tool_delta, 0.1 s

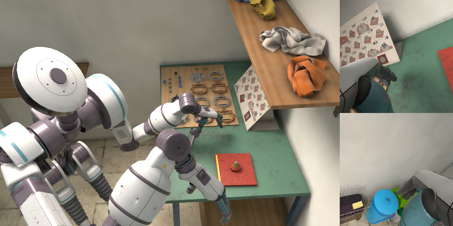R 84 893 507, 0 100 0, 75 0 -66, 119, tips 21 -14 152, 30 130 154, 6 130 155. L 166 1259 1167, 3 100 -1, -91 2 -42, 119, tips 21 14 152, 34 -130 154, 9 -130 154. Base. Camera 1351, -3 69 72, 100 4 0

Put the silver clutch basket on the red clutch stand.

R500500500t500500500 L464511501499499480500t500500500i500500500m500500500 B500500500
